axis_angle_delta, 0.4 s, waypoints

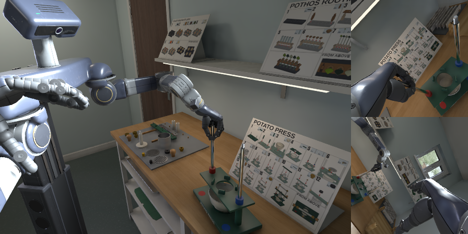R 321 -362 538, 67 23 -71, 36 73 58, 96, tips 15 -12 123, 21 106 124, 4 106 125, -13 107 122, -28 104 102. L 548 148 282, -1 0 -100, -95 -31 1, 0, tips 18 -40 123, 23 -48 123, 6 -59 126, -10 -40 63, -21 -39 57. Base. Camera 568 -629 675, -19 91 -37, 98 18 -6

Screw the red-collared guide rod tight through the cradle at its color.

right position: 0.0 0.3 0.1; rotation: -0.92 -0.38 -0.11 0.1
left position: -0.1 0.2 0.0; rotation: -0.01 -0.01 -1.00 46.4; thumb: 0.0 -1.7 -0.7; index: -0.2 0.5 -0.2; middle: 0.0 1.3 -0.7; ring: 0.0 0.0 -0.5; little: 0.0 -0.1 -0.3
base: 0.0 0.0 0.0
